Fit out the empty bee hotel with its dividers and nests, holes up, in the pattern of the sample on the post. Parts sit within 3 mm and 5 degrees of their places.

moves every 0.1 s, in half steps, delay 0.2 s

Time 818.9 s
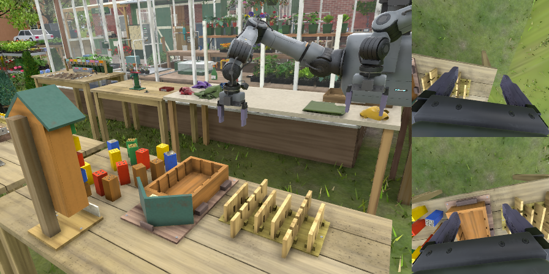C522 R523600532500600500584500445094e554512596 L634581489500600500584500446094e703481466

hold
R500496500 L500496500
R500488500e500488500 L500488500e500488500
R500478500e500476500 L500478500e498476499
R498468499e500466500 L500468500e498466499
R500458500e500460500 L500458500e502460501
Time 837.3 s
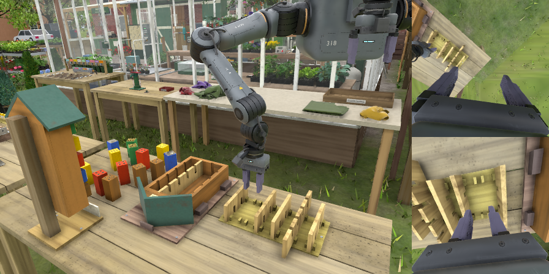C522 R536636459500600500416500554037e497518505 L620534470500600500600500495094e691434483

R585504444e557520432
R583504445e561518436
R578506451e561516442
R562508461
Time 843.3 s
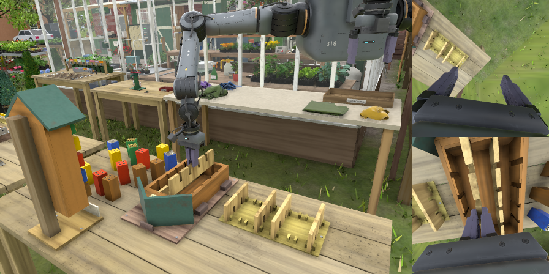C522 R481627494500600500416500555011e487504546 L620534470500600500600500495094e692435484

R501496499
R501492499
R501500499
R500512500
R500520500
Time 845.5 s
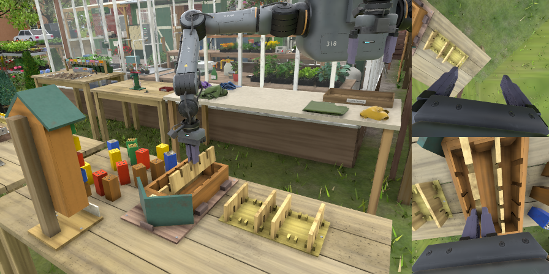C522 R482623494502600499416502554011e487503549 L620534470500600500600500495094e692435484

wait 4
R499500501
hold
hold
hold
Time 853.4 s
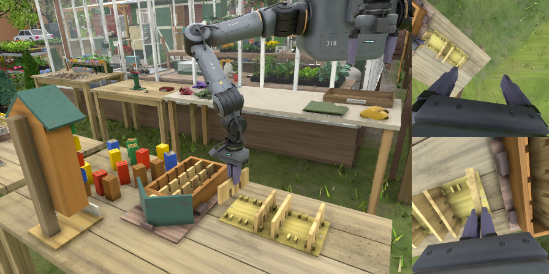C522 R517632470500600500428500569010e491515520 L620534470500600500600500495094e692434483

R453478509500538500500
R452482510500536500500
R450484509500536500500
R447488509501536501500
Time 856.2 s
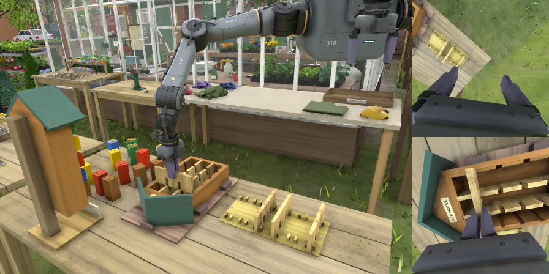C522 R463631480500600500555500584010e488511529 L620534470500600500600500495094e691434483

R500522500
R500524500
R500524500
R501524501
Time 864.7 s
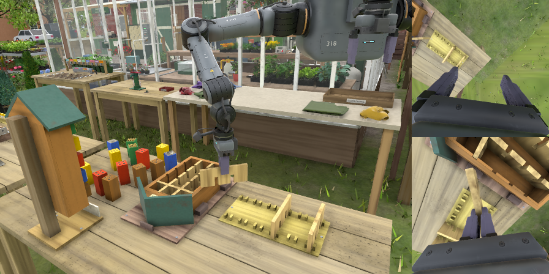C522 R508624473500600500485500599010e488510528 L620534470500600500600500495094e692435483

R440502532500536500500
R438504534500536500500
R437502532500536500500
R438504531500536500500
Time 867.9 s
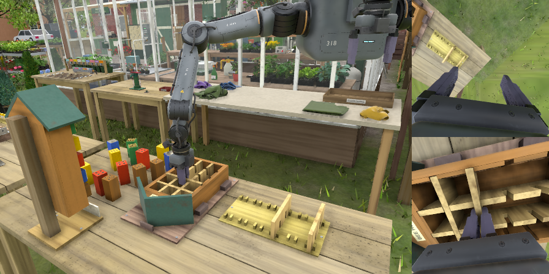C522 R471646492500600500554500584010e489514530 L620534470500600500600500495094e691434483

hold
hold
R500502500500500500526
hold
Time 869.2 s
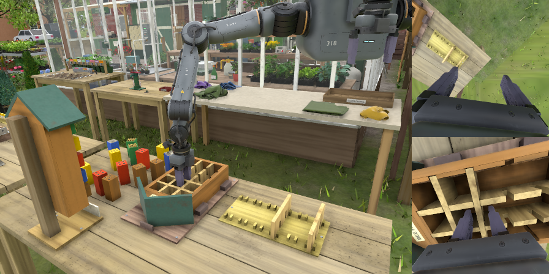C522 R471644492500600500554500584036e488512532 L620534470500600500600500495094e692434483

R562488466501468499500
R563496465501464499500
R565500463500464500500
R566500462500464500500
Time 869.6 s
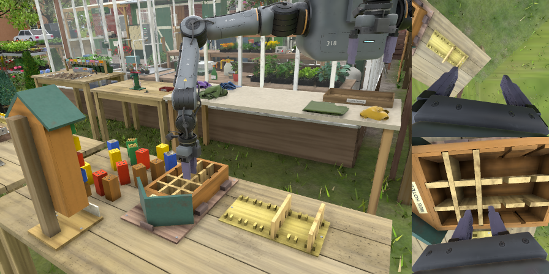C522 R479635487500600500540500592036e488509536 L620534470500600500600500495094e692434483

R565500461500464500500
R566500462500464500500
R567500463500464500500e508506456
R565500463500464500500e510506455
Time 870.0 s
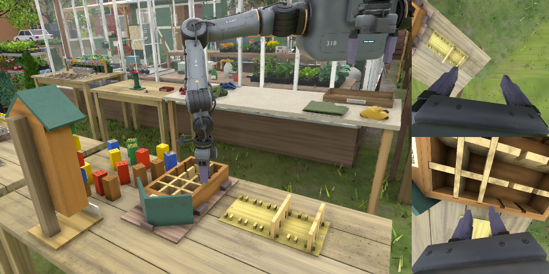C522 R494635479500600500513500599036e488511530 L620534470500600500600500495094e691434483

R563500462499466499500
R563504465501466499500
R565502463500464500500
R565502461500464500500
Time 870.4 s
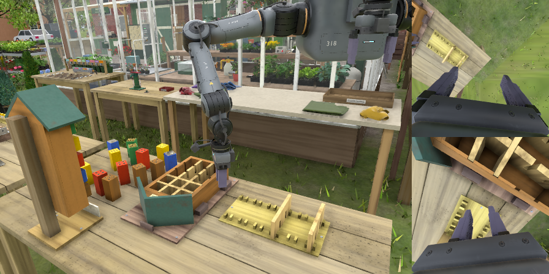C522 R509635470500600500485500599036e490513520 L620534470500600500600500495094e691435483

R565502463500464500500
R566502462500464500500
R565502463500466500500
R563502462500466500500
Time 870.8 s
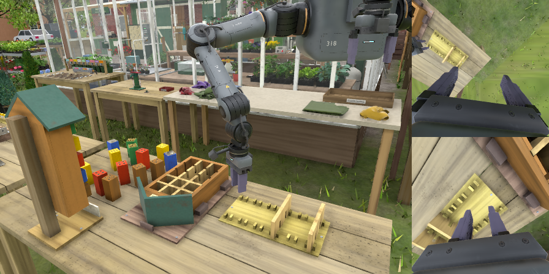C522 R523635462500600500458500591036e495516509 L620534470500600500600500495094e691434483

R565504463500464500500e535506441
R565504463500464500500
R565504463500464500500
R563506465500466500500
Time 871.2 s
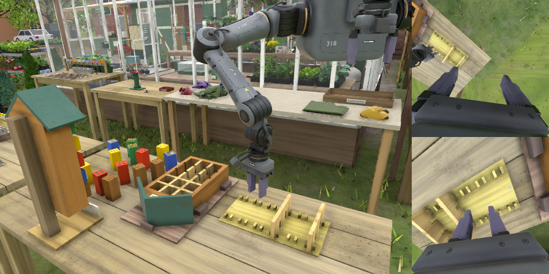C522 R538636454500600500435500576036e502518497 L620534470500600500600500495094e691434483

R554508470500474500500
R539508477500484500500
R522506488
hold
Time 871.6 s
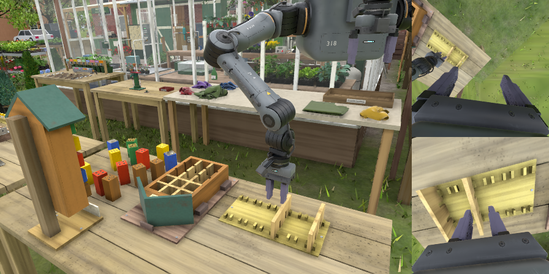C522 R551637446500600500418500557036e511521486 L620534470500600500600500495094e691434483

hold
hold
R504524507
R508548514
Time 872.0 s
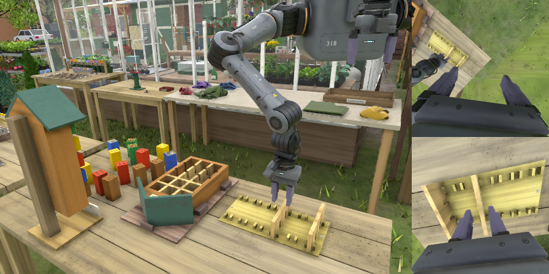C522 R554638444500600500416500555036e513522484 L620534470500600500600500495094e691434483

R507556513500498500500
R503548503
R500528500
hold
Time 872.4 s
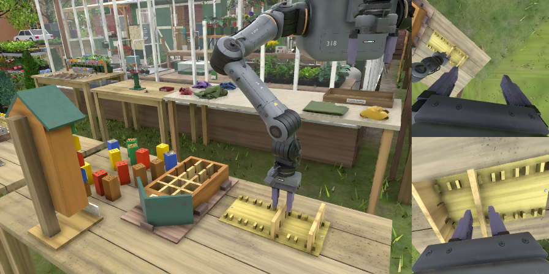C522 R555647447500600500416500554036e515526483 L620534470500600500600500495094e692434483

hold
hold
R501500499500500500464
hold
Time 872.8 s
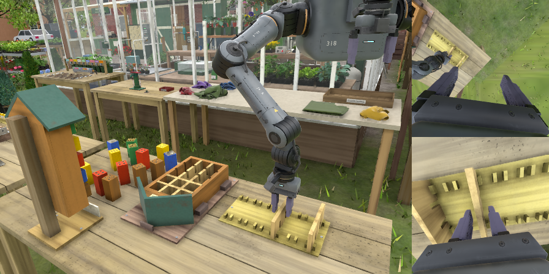C522 R555650447500600500416500554036e517529483 L620534470500600500600500495094e692434483

hold
hold
hold
hold
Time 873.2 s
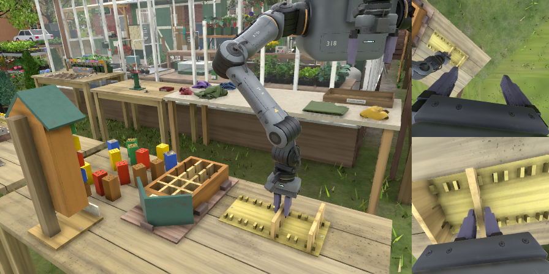C522 R555650446500600500416500554015e517529483 L620534470500600500600500495094e692434483

R500496500
R500474500e492480500
R497450500500502500500e482466504
R489434505500510500500e468460516
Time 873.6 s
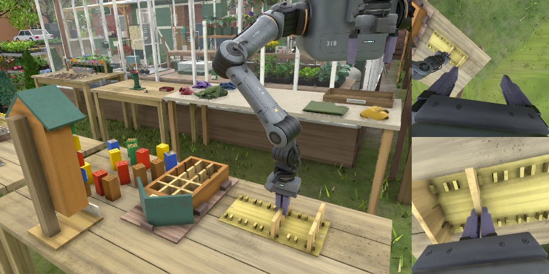C522 R555649447500600500416500554010e517528483 L620534470500600500600500495094e692434483

R480432516500518500500
R463444527500526500500
R448462538501534499500
R439474547501536499500
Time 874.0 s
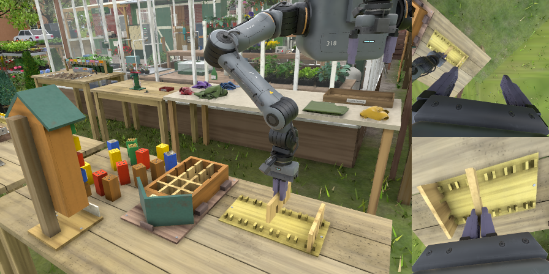C522 R552635449500600499422500562010e510520487 L620534470500600500600500495094e692434483

R438480548500536500500
R438484548500536500500
R438486548500536500500
R437488547500538500500
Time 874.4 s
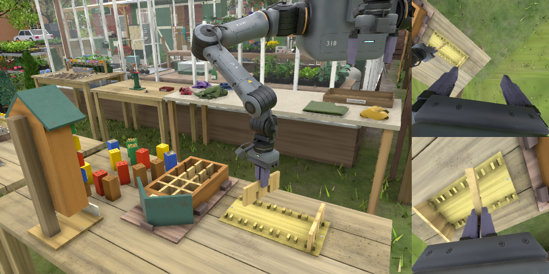C522 R539629459500600500442500582010e499516500 L620534470500600500600500495094e692434483

R437490547500538500500
R437490547501536501500
R438490548503536500500
R438492548500536500500
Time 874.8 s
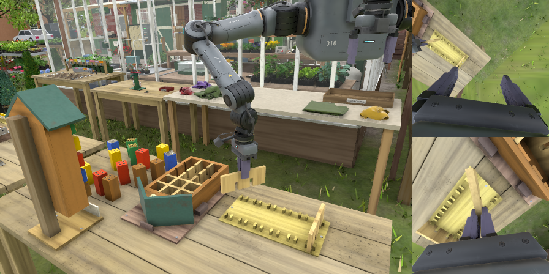C522 R524627470500600499468501595010e492512516 L620534470500600500600500495094e692434483

R435494548500536500500
R435494548500536500500
R437494547500536500500
R438496548500536500500
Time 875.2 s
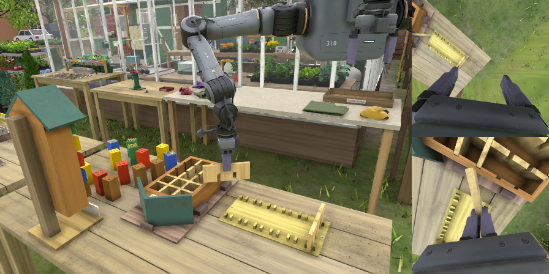C522 R510625480500600500496500600010e488509531 L620534470500600500600500495094e692434483

R437498547500536500500
R437498547500536500500
R435500548500536500500
R437502549500536500500e503494544 Le501500499
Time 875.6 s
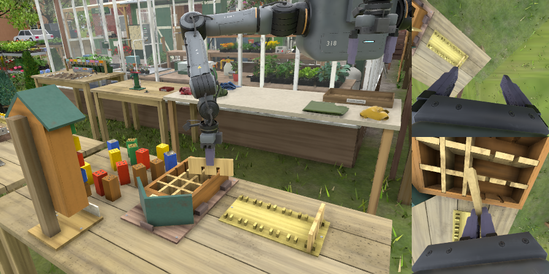C522 R496624491500600500524500597010e487505544 L620534470500600500600500495094e692434483

R439506547500536500500
R450512537500528500500
R463516527501516501500
R481512515500508503500
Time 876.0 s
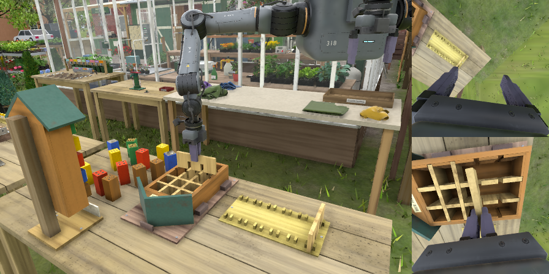C522 R482625502501600500550500587010e488503553 L620534470500600500600500495094e692434483

hold
R500500500500500500500
hold
hold
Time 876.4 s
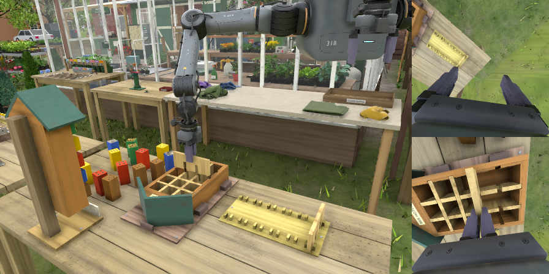C522 R479627504499600500554500584010e488503554 L620534470500600500600500495094e692434483

R500508500
R500516500
R501518499
R500518500
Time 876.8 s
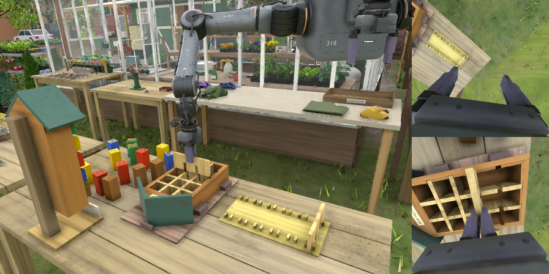C522 R479629504500600500554500584010e488503553 L620534470500600500600500495094e692434483

R500520500
R500520500
R500522500
R500524500
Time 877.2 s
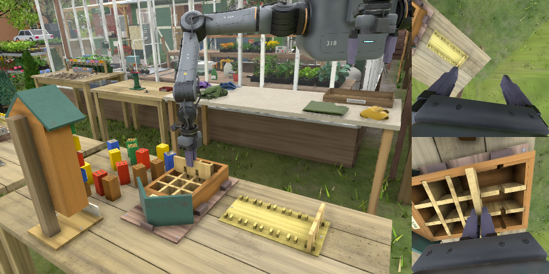C522 R479633504500600500554500584010e487504550 L620534470500600500600500495094e692434483

R500524500
R500524500
R500524500
R500524500
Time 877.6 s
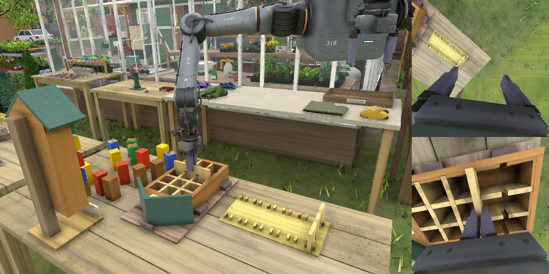C522 R479638504500600500554500584010e487506545 L620534470500600500600500495094e692434483

R500524500
R500524500
R500522500
R500518500
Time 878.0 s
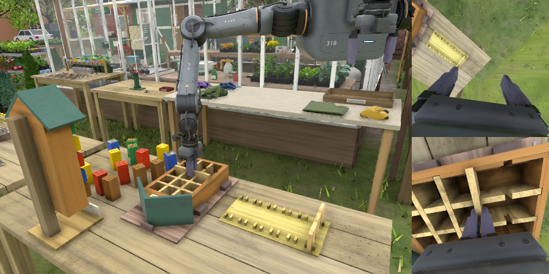C522 R479644504500600500554500584010e487508541 L620534470500600500600500495094e692434483

hold
R500502500
hold
hold
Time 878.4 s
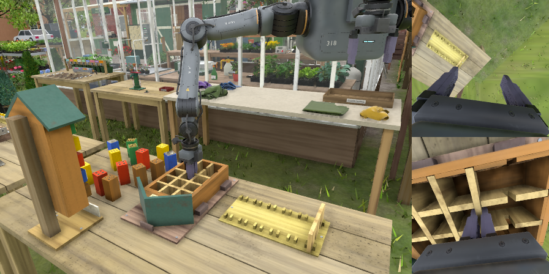C522 R479647504500600500554500584010e488510538 L620534470500600500600500495094e692434483

R500502500499500499526
hold
hold
hold
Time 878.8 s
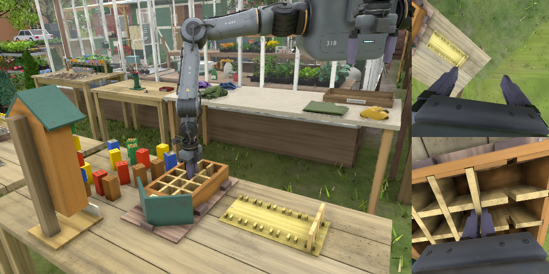C522 R479647504500600500554500584010e488510537 L620534470500600500600500495094e692434483

hold
R501500501500500500500
hold
hold
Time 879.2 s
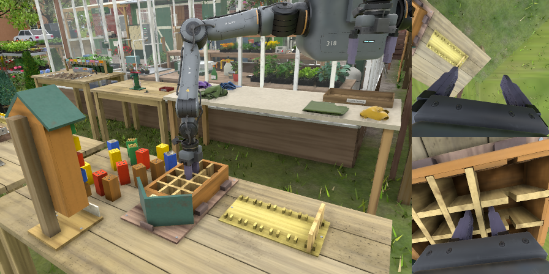C522 R479647504500600500554500584036e488510537 L620534470500600500600500495094e692435483

R500494500
R500462500
R504432496500498500500
R526442478500486500500
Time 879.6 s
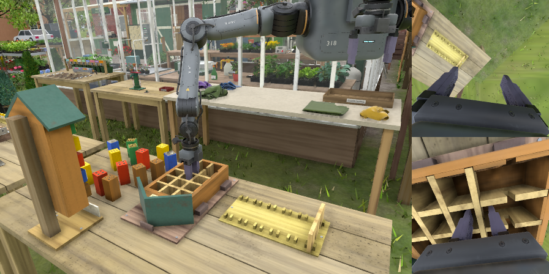C522 R479646504500600500554500584036e488510538 L620534470500600500600500495094e692434483

R556468458500474500500
R574486444500468500500
R575496442500464500500
R578500440500464500500
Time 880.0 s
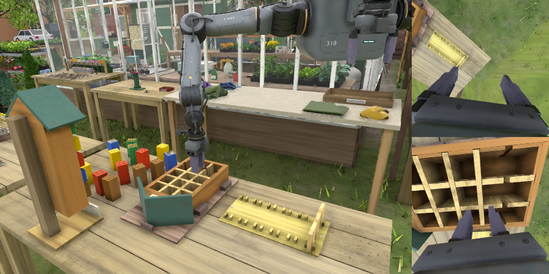C522 R487635498500600499543501590036e487506545 L620534470500600500600500495094e692434483

R578500440500464500500
R579500441501464499500
R579500441501464499500
R578502440500464500500
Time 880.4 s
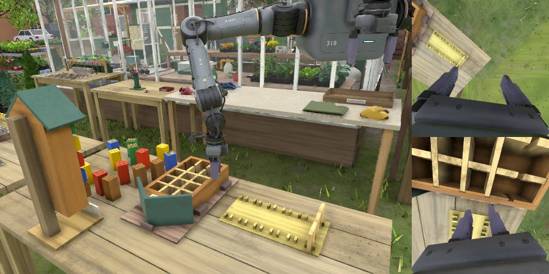C522 R505635485500600500516500599036e488509534 L620534470500600500600500495094e691434483

R578502440500464500500
R576500441500464500500
R578500440500464500500
R576502441500464500500e536518422
